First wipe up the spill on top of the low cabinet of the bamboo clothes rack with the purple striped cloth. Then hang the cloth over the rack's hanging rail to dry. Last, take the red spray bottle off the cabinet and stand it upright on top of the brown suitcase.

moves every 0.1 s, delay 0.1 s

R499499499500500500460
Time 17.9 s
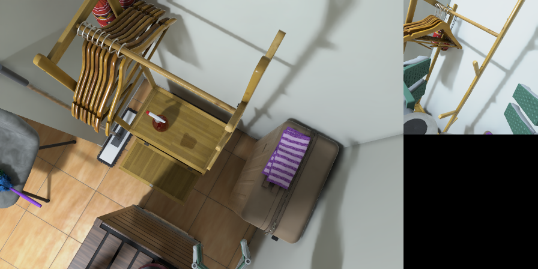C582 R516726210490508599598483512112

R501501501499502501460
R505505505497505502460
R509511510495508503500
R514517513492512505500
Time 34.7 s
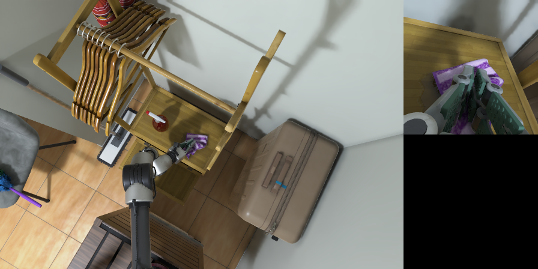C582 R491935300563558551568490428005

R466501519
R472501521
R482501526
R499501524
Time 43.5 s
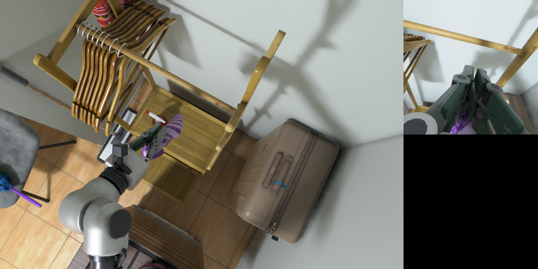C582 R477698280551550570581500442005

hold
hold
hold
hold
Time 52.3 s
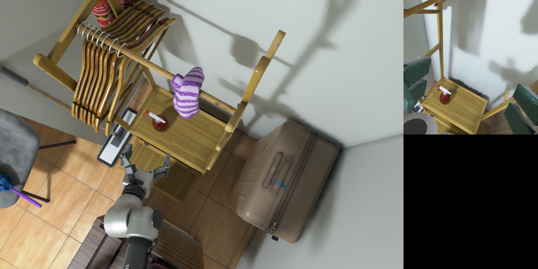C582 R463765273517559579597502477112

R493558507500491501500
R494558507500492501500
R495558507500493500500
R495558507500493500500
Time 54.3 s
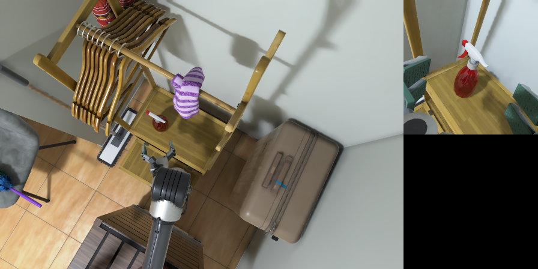C582 R454883292486551585599501516112

R502549522503498500500
R503543521503497500500
R503531517
R502519512501499500500
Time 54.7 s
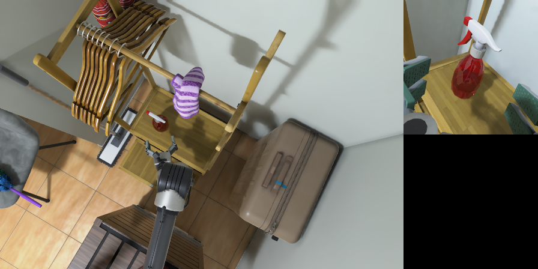C582 R455902301483547587598500519112

R501507506
hold
hold
hold
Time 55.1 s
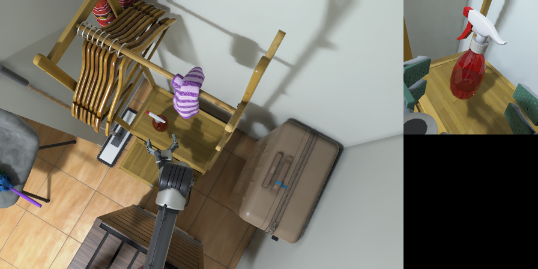C582 R456906303483547587598500520112

hold
R501498501
hold
R501498501
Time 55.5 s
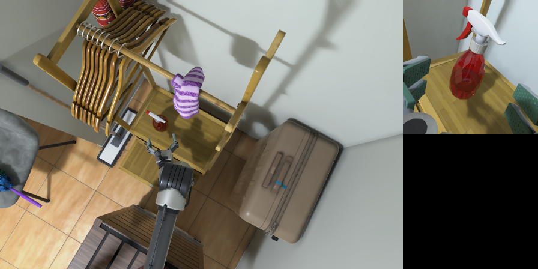C582 R456906303483547587598500520112

hold
hold
hold
R498504507
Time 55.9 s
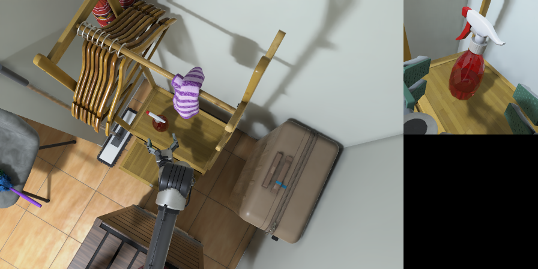C582 R456906303483547587598500520112

R496511515
R494519524
R493522527
R492521529
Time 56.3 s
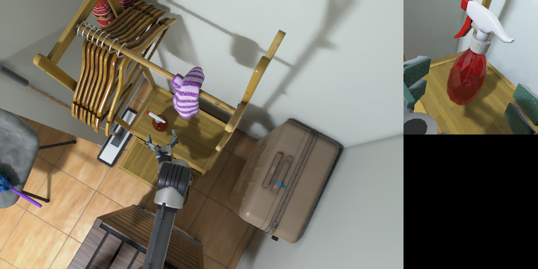C582 R455912311483547587598500520112

R493518527
R493515525
R494513524
R495511523
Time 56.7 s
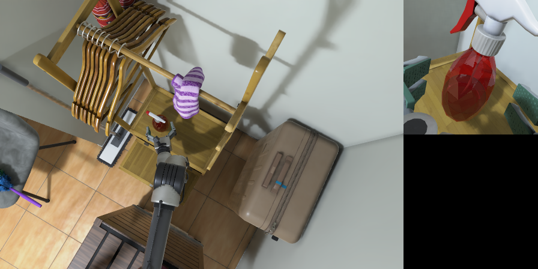C582 R452920322483547587598500520112

R495510521
R495508519
R496507515
R498503509
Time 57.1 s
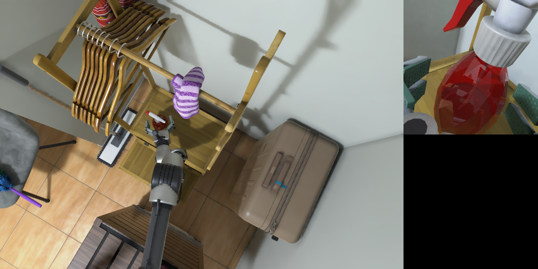C582 R450925330483547587598500520112

hold
hold
hold
hold
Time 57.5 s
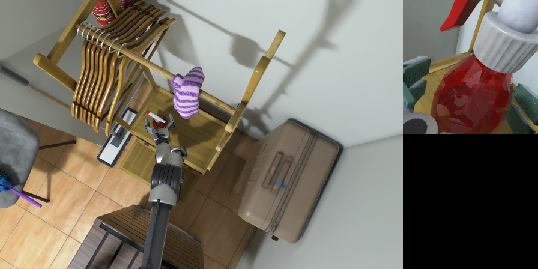C582 R450925332483547587598500520112

R500499500500500500460
R500499500500500500460
R500498499500500500460
R500498499
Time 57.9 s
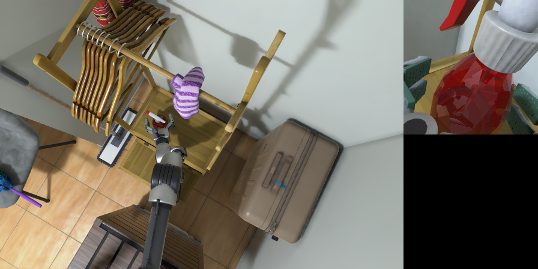C582 R450926332483547587598500520106

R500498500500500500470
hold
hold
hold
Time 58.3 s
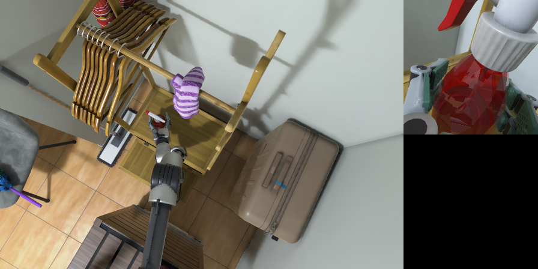C582 R450925332483547587598500520073

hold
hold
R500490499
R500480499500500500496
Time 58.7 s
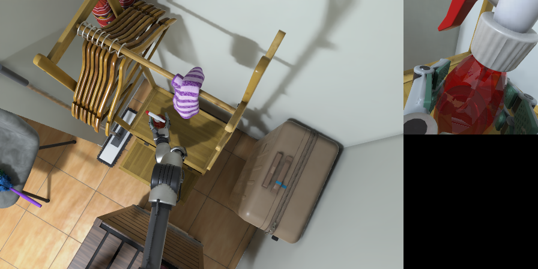C582 R450925332483547586598500520070

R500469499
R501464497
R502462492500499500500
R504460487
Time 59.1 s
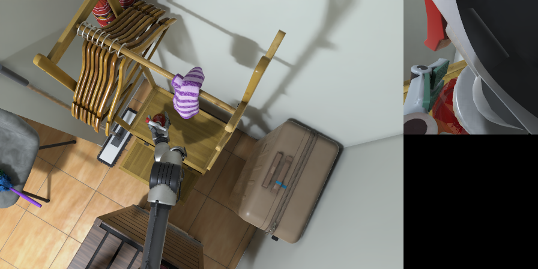C582 R450914331483547586598500520073

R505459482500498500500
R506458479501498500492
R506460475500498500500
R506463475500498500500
